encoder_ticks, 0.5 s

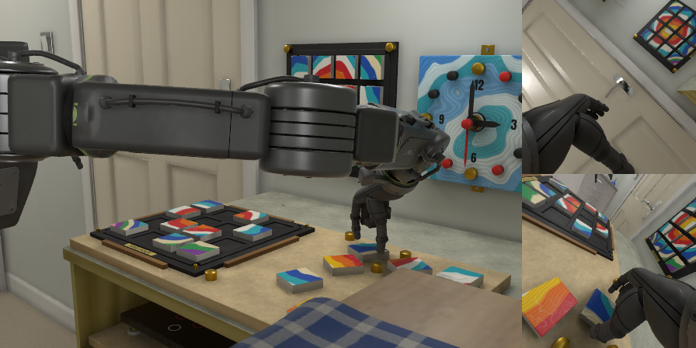R joints 85 60 -95 71 124 -60 -64, 571 -339 47, 0 0 -100, 44 90 0, 39, tips 12 4 105, 12 75 105, 5 37 62, -8 34 55, -18 33 50. L joints -21 53 22 128 21 -32 36, 499 379 130, 71 0 -71, -71 0 -71, 81, tips 13 10 103, 18 -89 104, 3 -90 105, -11 -90 102, -24 -88 86. Torso joints 628. Base. Camera -187 -801 344, 72 66 -21, 68 -74 -1
3016,2725,969,2853,3460,1360,1321,39,12,4,105,12,75,105,5,37,62,-8,34,55,-18,33,50,1806,2646,2298,3509,2291,1682,2462,81,13,10,103,18,-89,104,3,-90,105,-11,-90,102,-24,-88,86,628,0,0,2048

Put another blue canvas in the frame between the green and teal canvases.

2998,2719,972,2845,3462,1372,1309,30,12,10,105,12,67,105,5,36,62,-8,33,54,-18,33,50,1806,2646,2298,3509,2291,1682,2462,81,13,10,103,18,-89,104,3,-90,105,-11,-90,102,-24,-88,86,628,0,0,2048
